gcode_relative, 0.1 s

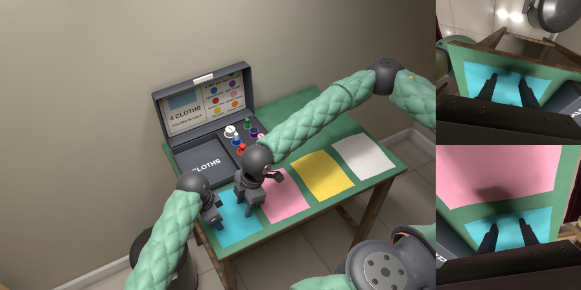R 467 382 15, -3 22 -97, -99 -12 0, 45. L 454 479 15, 3 -22 -97, 99 12 0, 46. Camera -104 559 959, 66 -14 -73, -30 -95 -9

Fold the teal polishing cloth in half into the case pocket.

T1 G91 G1 X0.0 Y0.0 Z0.0 A0.0 B0.0 C0.0 S39.8
T2 G91 G1 X0.0 Y0.0 Z0.0 A0.0 B0.0 C0.0 S40.0
